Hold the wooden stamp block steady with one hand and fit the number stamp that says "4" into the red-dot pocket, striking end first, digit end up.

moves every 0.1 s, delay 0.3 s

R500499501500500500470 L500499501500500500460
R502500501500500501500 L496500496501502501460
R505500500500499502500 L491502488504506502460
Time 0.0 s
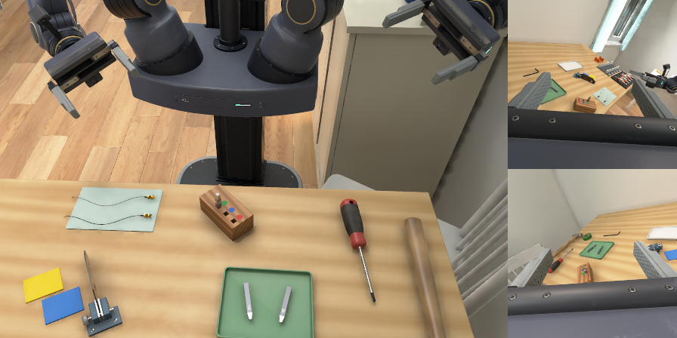C546 R440610402560507421423529444110e396533476 L562586399416507447448467579110e572531474

R510501498501499504500 L483505476509511502500
R516503496502498506500 L475509462513516501460
R522508495503497508500 L469513455517517499460
R527512493504497510500 L467517452520515496460
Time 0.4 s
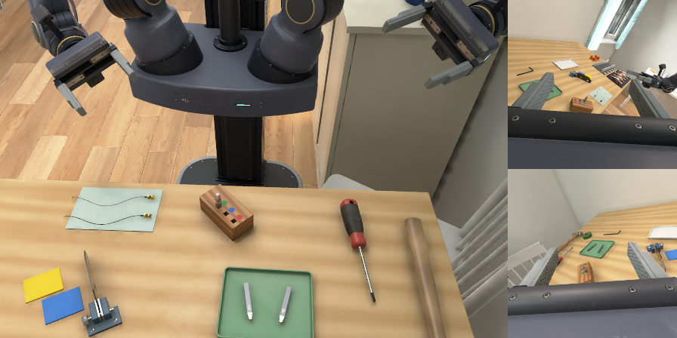C546 R443610401561510421422527443080e397533477 L558587393411509456456460581088e576534469

R530515493504497511500 L466521452522511491473
R530519494504496511500 L467525455522508486500
R528523494503496511500 L467529459521505482500
R526525494503497510500 L468533461521502478500
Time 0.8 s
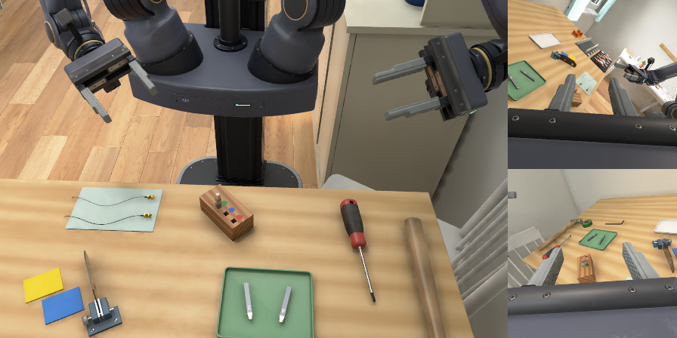C546 R454615398562523425421519441080e399532473 L544595371404523482471439574032e581545449

R525528495503497510500 L468537462521500474500
R523529495503497510500 L469539465519498471500
R521530496503498509500 L472541469515496469500
R520529496503498508500 L475541473512495468500
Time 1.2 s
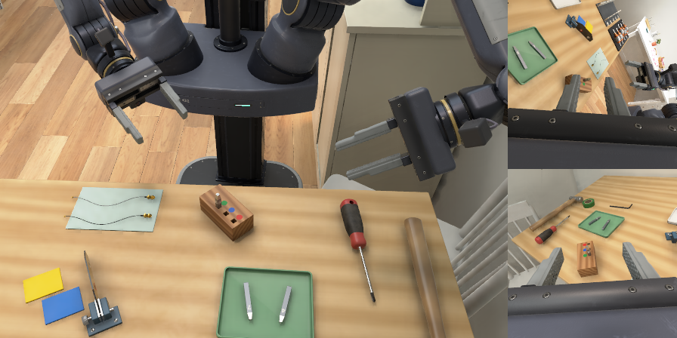C546 R467627395561536430423509437080e404535459 L530610353416555500454429553032e571554428

R518528497502498507500 L475544476510495466500
R513523497502498505500 L477545479507495465500
R510517499502499504500 L478545481503495465500
R506511500501499503500 L480543483500496467500
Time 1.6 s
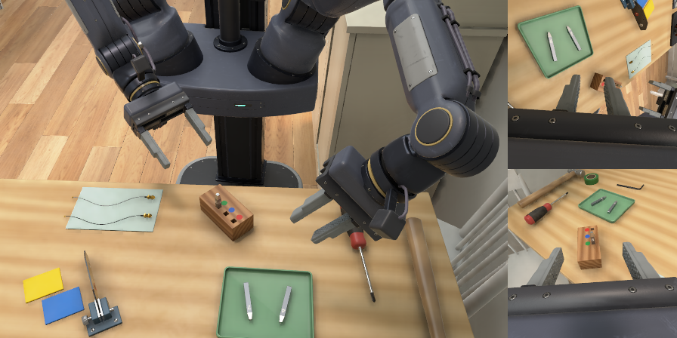C546 R476640393558546433424502435080e414540445 L518629340450586511422449536032e548564411

R503505501 L484535488498497473500
R501501500 L489526493497498481500
L496513497498499490500
L499504500499500496500
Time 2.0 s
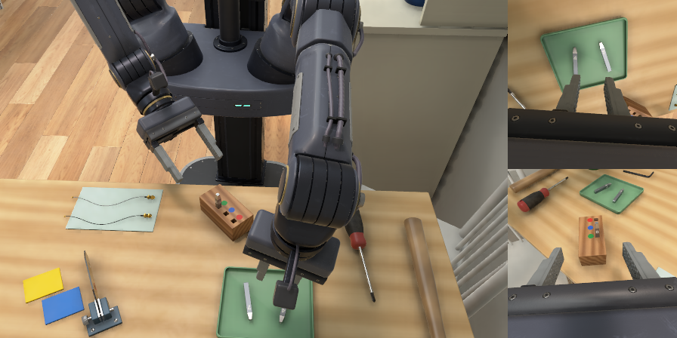C546 R478646392557550435425500434080e418543441 L510645333490599512406486530032e529577404

L501500501
hold
hold
hold
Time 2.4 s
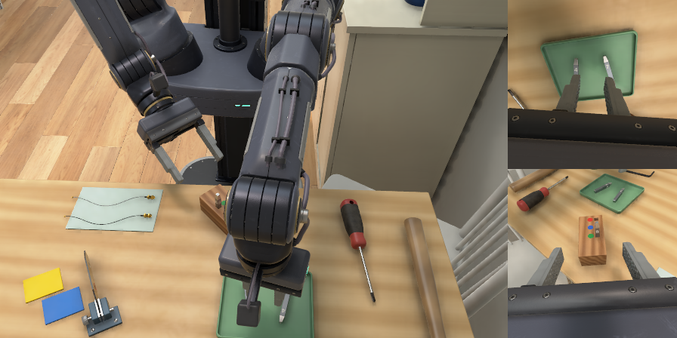C546 R479646392557550435425500434080e419543440 L508651331503599510404500529032e520586403

hold
R501499502 L501499503e496499501
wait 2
L500499502
hold
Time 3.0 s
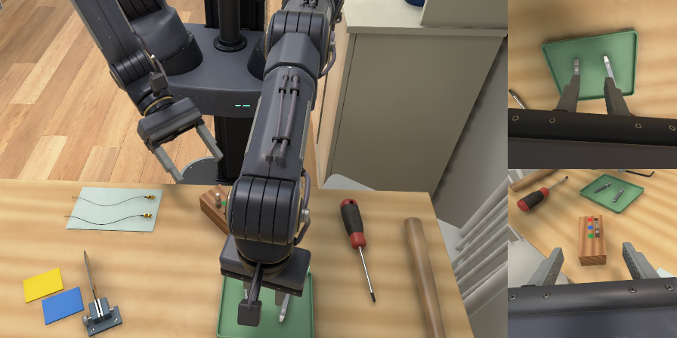C546 R479646392557550435425500434080e419543440 L508651331503599510404500529032e519585403

R500500501 L501500502500500500494
R502505499 L503502502
R504511497 L505506501
R507518494 L508512501500499500500
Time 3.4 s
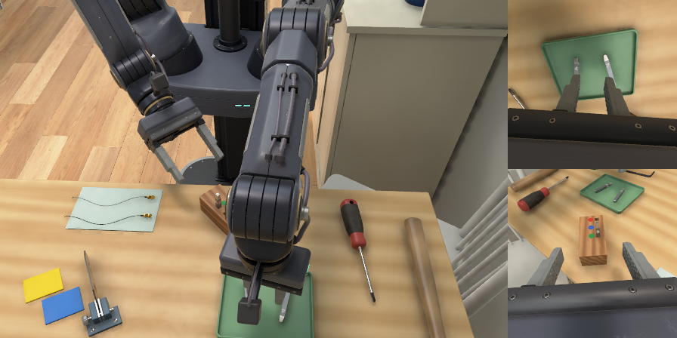C546 R479646392557550435425500434080e419543440 L508651332503599510404500529032e519584403

R510523492 L511516502
R511522490 L512517502500499500500
R510518490 L512517501
R507511493 L509512501
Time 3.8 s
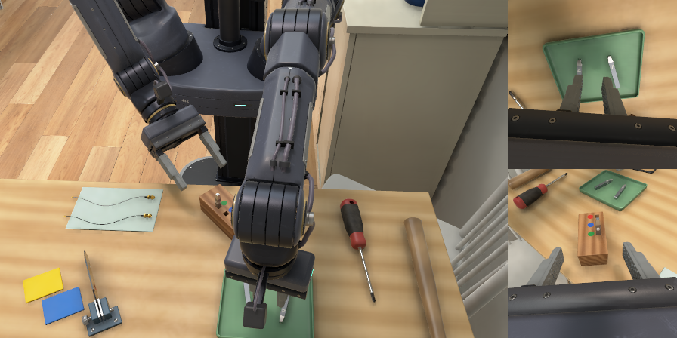C546 R481652390557550435425500434080e423550432 L511655332503599510404500528026e520585403

R505507496 L506507502499499500500
R502502498
L500500501
R500499501
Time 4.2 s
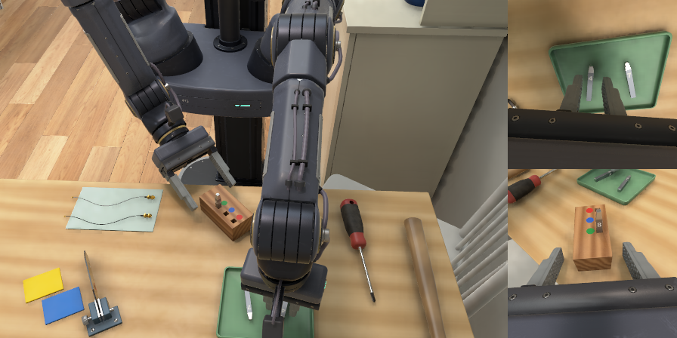C546 R485659386557550435425500434080e426555427 L515661332503599510404500528026e522586402

hold
R500500501500500500478 L500499502500500500492
L499500502
R500499501 L499502502
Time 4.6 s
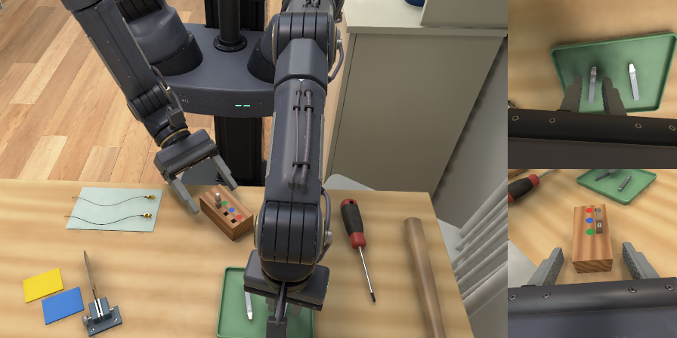C546 R485660385557550435425500434080e427556427 L515662332503599510404500527026e522586402

L500504502
L500505501
L500505501
R500500501
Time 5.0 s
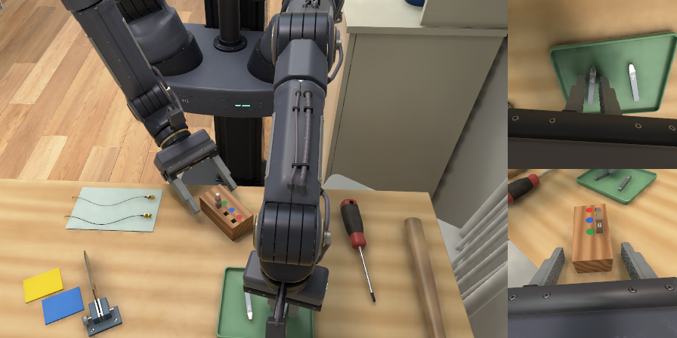C546 R485660385557550435425500434069e427556427 L515663332503599510404500527018e522586402

L500501502
hold
L500500501501500500500
R500499501499500500460 L500500501501500500482
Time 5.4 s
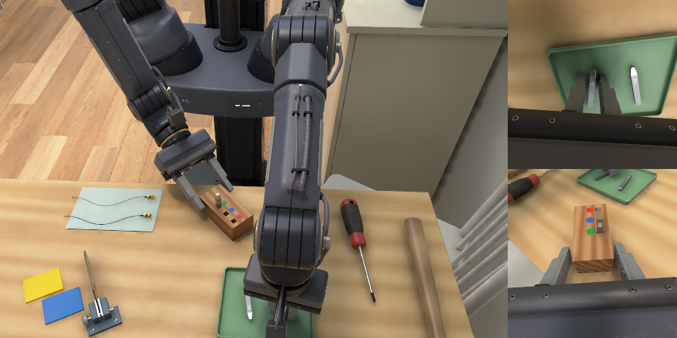C546 R485660385557550435425500434058e427556427 L515665332503599510404500527018e522587402

R500499501500500500460
R500500501500500500460
hold
R500499501500500500460
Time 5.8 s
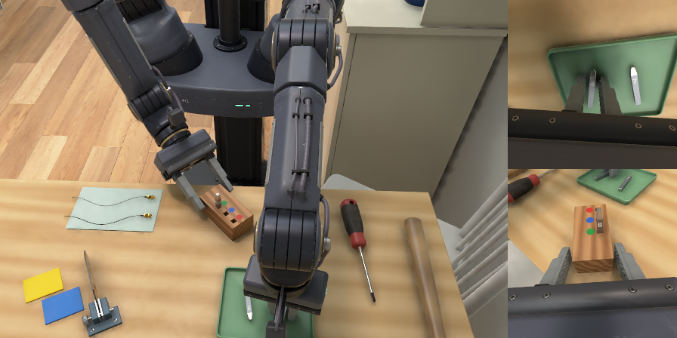C546 R485660386557550435425500434058e427556427 L515665332503599511404500527018e522588402

R500499501500500500490 L500500502
R500499501500500500490
R500499501500500500490
hold
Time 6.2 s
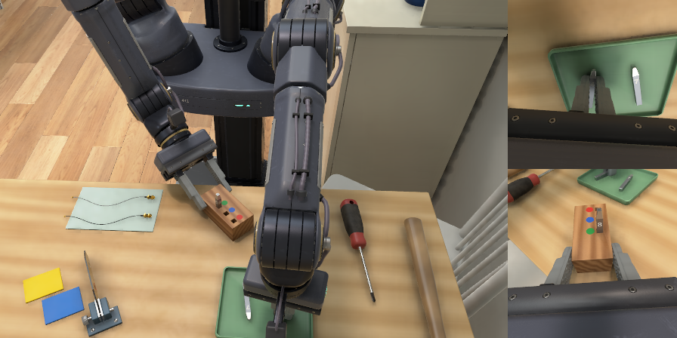C546 R485660386557550435425500434050e427556427 L515665332503599510404500527007e522588402

hold
hold
hold
L499494503
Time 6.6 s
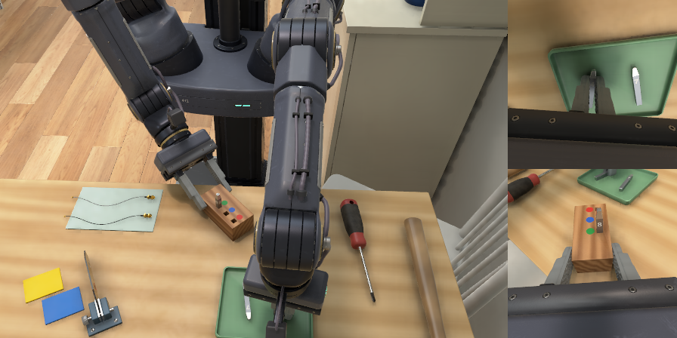C546 R485660386557550435425500434050e427556427 L515665332503599510404500527007e522588402

L499487504
L498479505498501501500
L497477508496501502500
L496480509493502504500
L495486510491503506500
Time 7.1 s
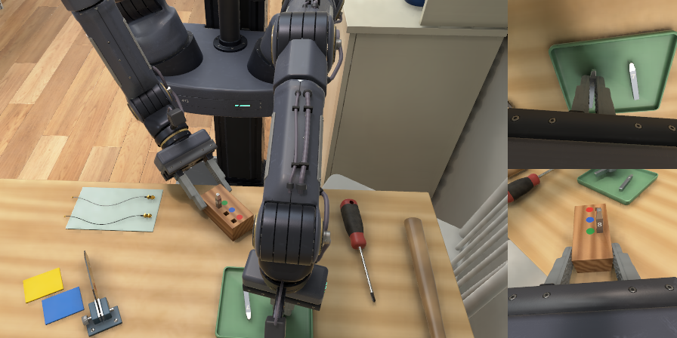C546 R485660385557550435425500434050e427556427 L515660333502600510404500528007e522582403

L494489512488504508500
L492490514486505509500
L491489515484506511500
L491488516483506511500
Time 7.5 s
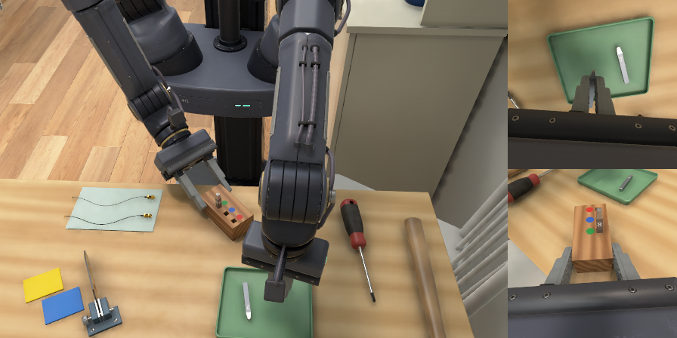C546 R485660386557550435425500434050e427556427 L513654337494600496405496532007e524564411

L490489517482506512500
L489489518482506512500
L490489519482506512500
L490490518482506512500
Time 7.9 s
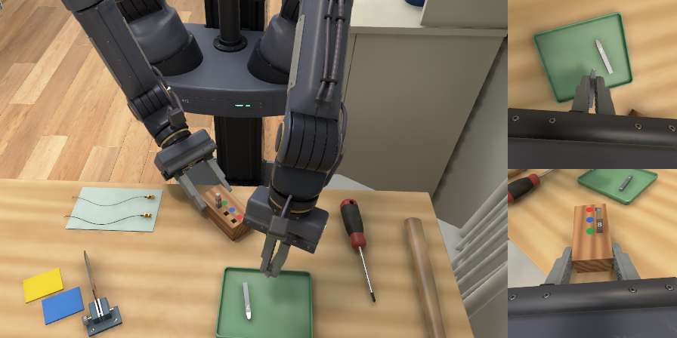C546 R485660386557550435425500434050e427556427 L509650342479594475409491541007e531551420

L492492515484506510500
L493492514486505509500
L493493514487505509500
L493493514487505509500
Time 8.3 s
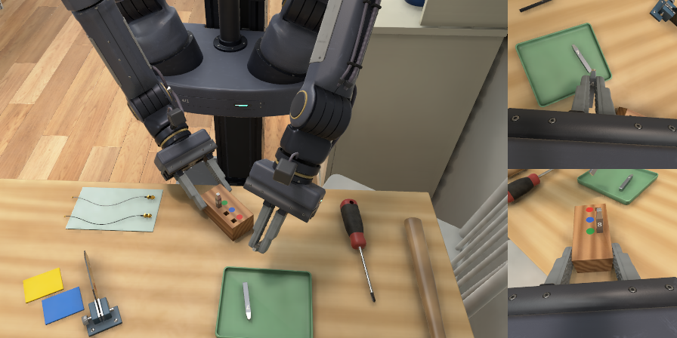C546 R485660386557550435425500434050e427556427 L504646350460579454415488552007e549544428

L492492514486505510500
L490492516485505511500
L489492519482506512500e557566505
L489492521480507513500e552580508
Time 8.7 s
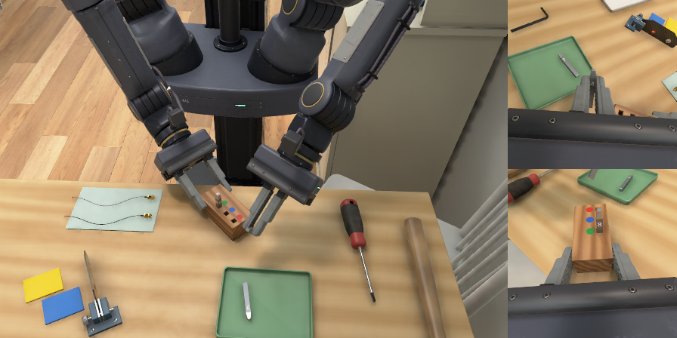C546 R485660386557550435425500434050e427556427 L501643357446561442422489561007e579557431

L489493522479507514500e548592514
L490494522480507514500
L492501518485506511500
L494508513489504507500
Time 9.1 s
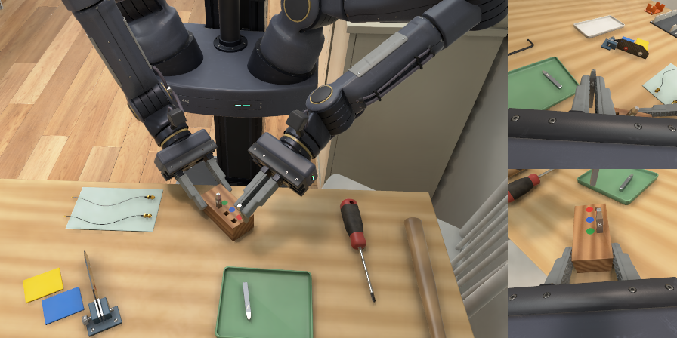C546 R486660386557550435425500434050e427556427 L497640364433535434428494570007e597580433

L495511508494502504500
L497510504
L498506502
hold
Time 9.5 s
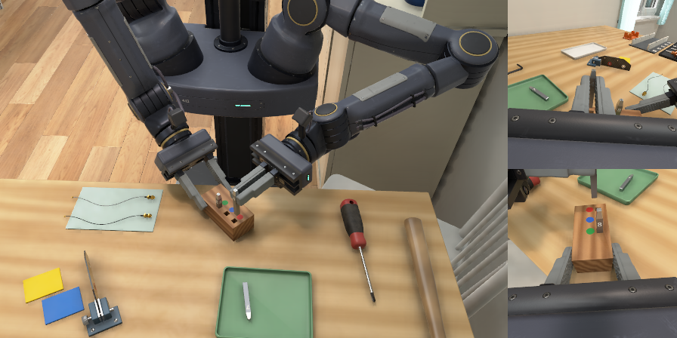C546 R486660386557550435425500434050e427556427 L495642371426511434434500575007e607621443

hold
hold
hold
L499499501
L498499500
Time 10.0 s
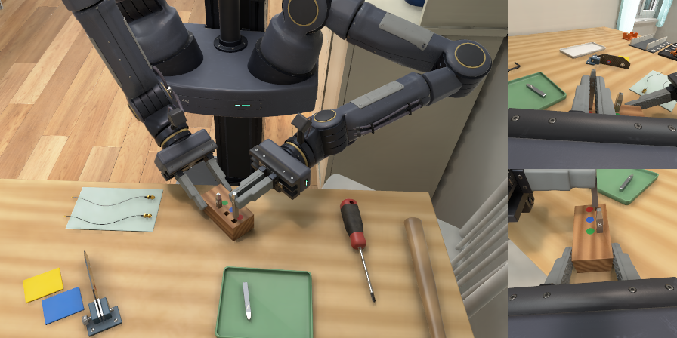C546 R486660386557550435425500434050e427556427 L494643371425511434434500575007e607623444

hold
hold
L499499501
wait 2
L499501500
L498503500
L498504500
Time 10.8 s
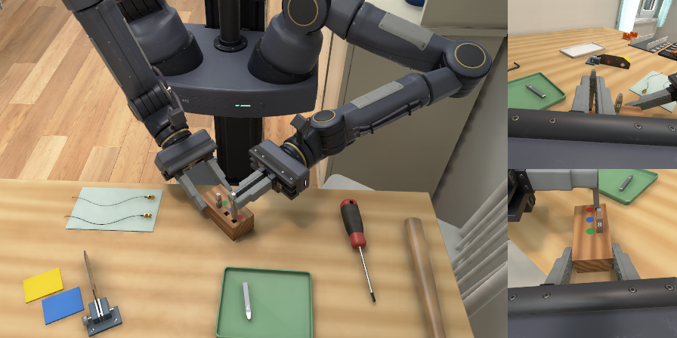C546 R486660386557550435425500434050e427556427 L494643371425511434434500575007e607622443

L499504501
L500504501
L500505501
L499505501
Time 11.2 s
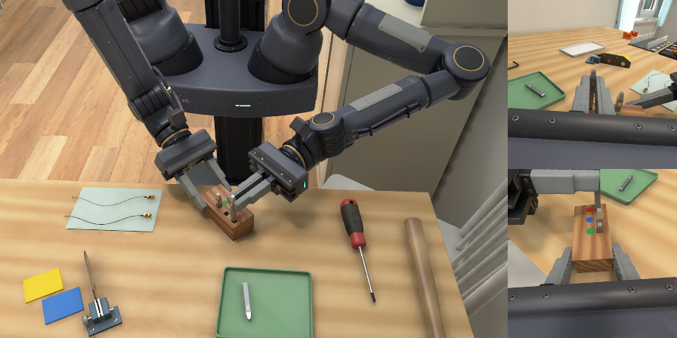C546 R486660386557550435425500434050e427556427 L494645370425511434434500575007e606625443

L499505501
L499505501
L499505501
L499504501
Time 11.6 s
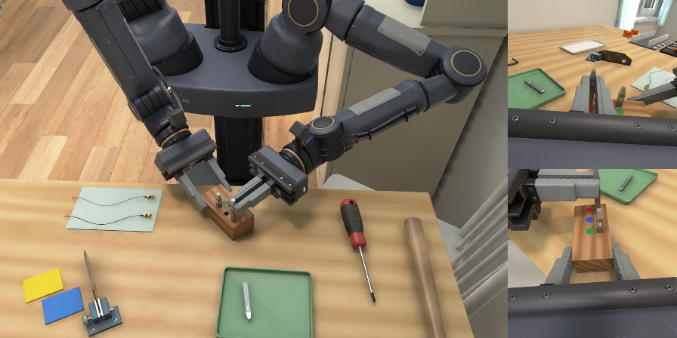C546 R486660386557550435425500434050e427556427 L494647370425511434434500575007e606627444

L500505501
L500505501
L499504501
L499504501
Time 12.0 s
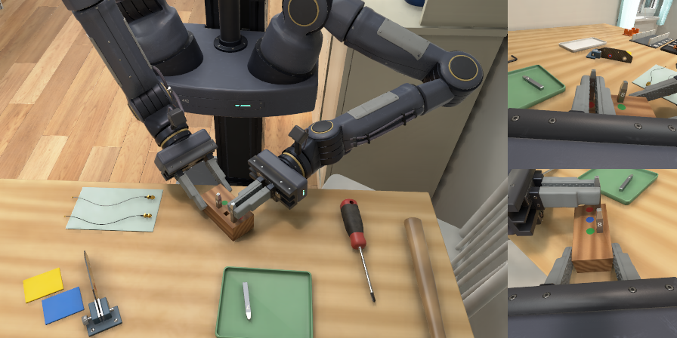C546 R486660386557550435425500434050e427556427 L494650370425511434434500575007e606630445

L499504501
L500503501
L500503501
L500504501
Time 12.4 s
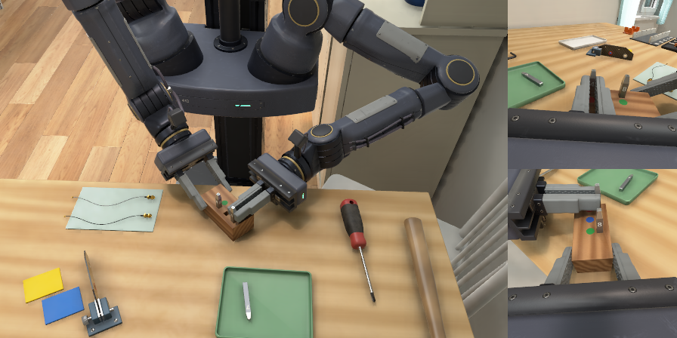C546 R486660386557550435425500434050e427556427 L494652370425511434434500575007e605633446

L499499501500500500500
hold
hold
hold
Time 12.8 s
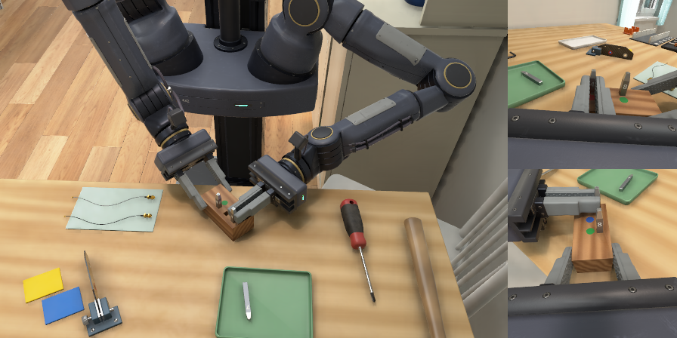C546 R486660386557550435425500434050e427556427 L494653370425509434434500575007e605636447

hold
hold
R499499501500500500518 L500499501500500499517
hold
L499500501
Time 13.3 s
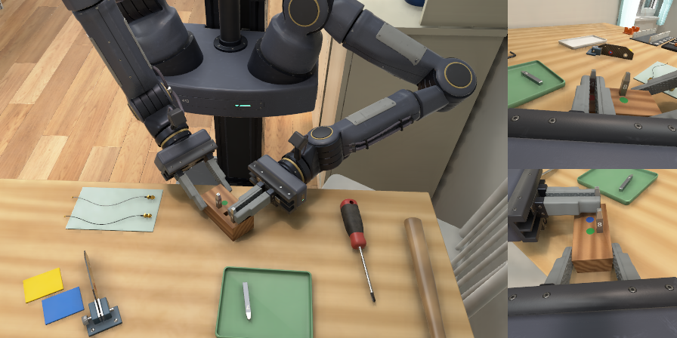C546 R486660386557550435425500434050e427556427 L494653370425510434434500575007e605635447

hold
hold
hold
R500500501 L500499501
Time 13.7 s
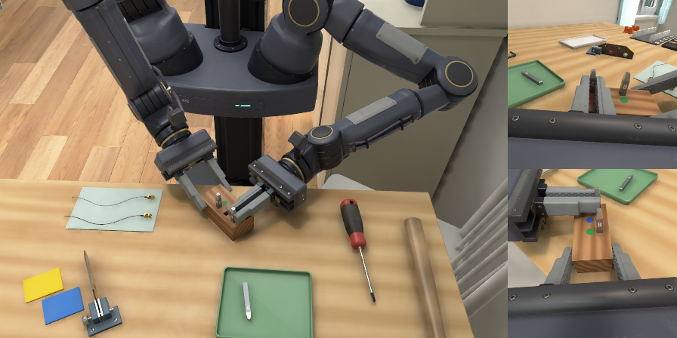C546 R485660385557550435425500434065e427556427 L494653370425511434434500575022e605634446

L503497503
R499499501500500500522 L506494507
R497496503 L511488511
R495492507 L515480515500501500536
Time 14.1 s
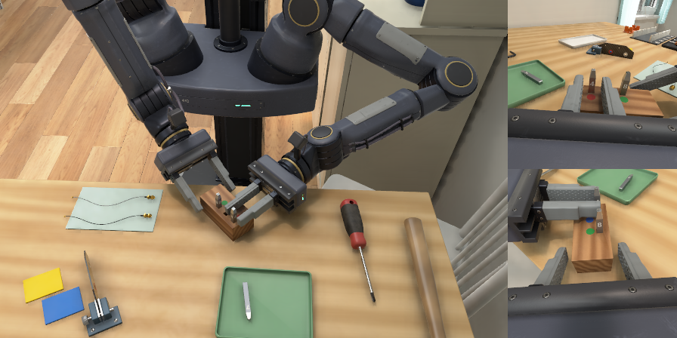C546 R486660386557550435425500434068e427556427 L494653370425511434434500575024e605634446

R491484512 L517470516
R486475516 L517463516500500500500
R483467518 L512467513
R483463519 L507477508
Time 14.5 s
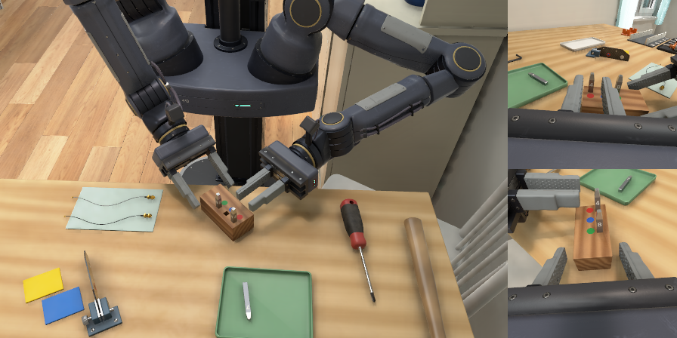C546 R483656388557550435425500434086e425552430 L501644376425511435434500575032e611625454

R487468516 L503487504
R491476511
R495488506
R498496502
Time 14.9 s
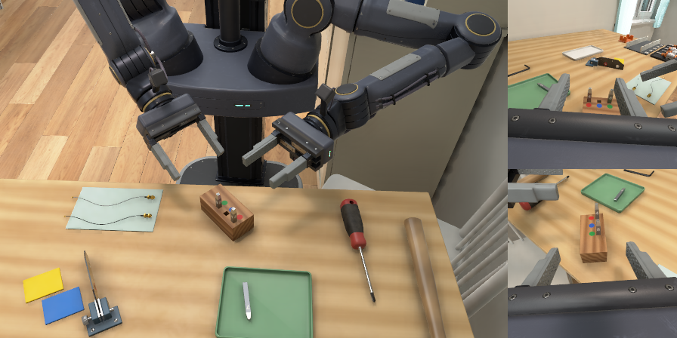C546 R477642396557550435425500434090e417539446 L505634380425511435434500575060e615614458

hold
hold
hold
hold
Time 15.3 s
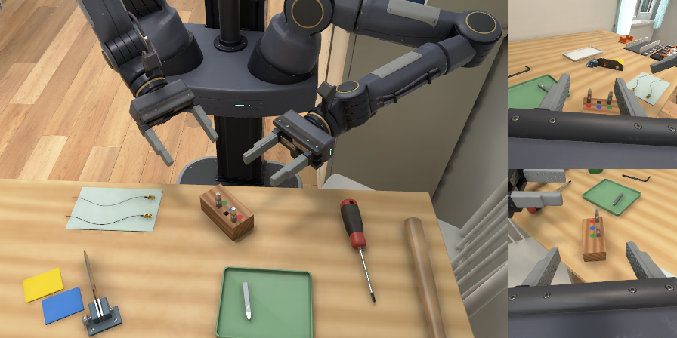C546 R475639397557550435425500434090e415537450 L505634380425511435434500575060e615614458

hold
hold
hold
hold
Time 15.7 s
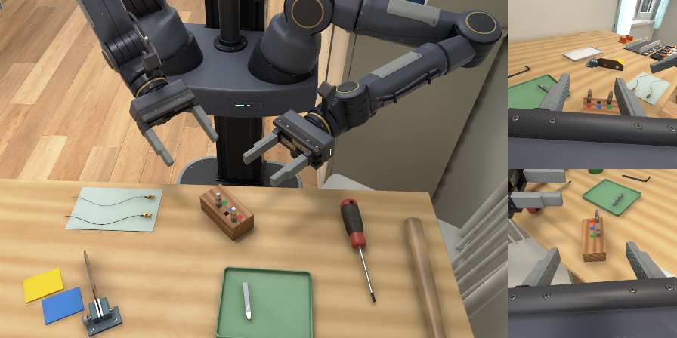C546 R476639397557550435425500434090e415537450 L505634380425511435434500575060e615614458

hold
hold
hold
hold
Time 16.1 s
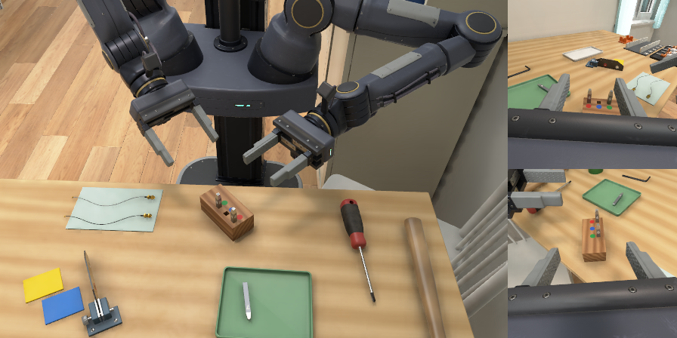C546 R476639397557550435425500434090e415537450 L505634380425511435434500575060e615614458

done
